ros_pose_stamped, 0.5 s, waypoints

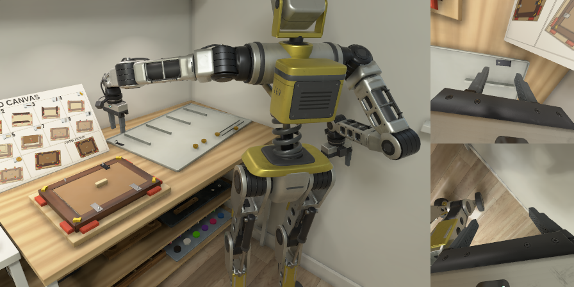R 113 -308 -16, -1 -20 -98, 11 -97 20, 110. L 407 589 87, 0 0 -100, 76 65 0, 56. Base. Camera -826 439 637, 86 -20 -46, -21 -98 4
right_pose: {position: {x: 0.1125, y: -0.3077, z: -0.0156}, orientation: {x: 0.993, y: 0.053, z: -0.013, w: 0.100}}
right_gripper: {position: 0.1100}
left_pose: {position: {x: 0.4073, y: 0.5885, z: 0.0867}, orientation: {x: -0.419, y: -0.908, z: 0.002, w: 0.001}}
left_gripper: {position: 0.0560}
base: {forward: 0.0000, left: 0.0000, turn_left: 0.000}

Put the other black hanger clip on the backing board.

right_pose: {position: {x: 0.1125, y: -0.3077, z: -0.0155}, orientation: {x: 0.993, y: 0.053, z: -0.013, w: 0.100}}
left_pose: {position: {x: 0.4115, y: 0.5899, z: 0.0184}, orientation: {x: -0.356, y: -0.933, z: 0.021, w: -0.055}}
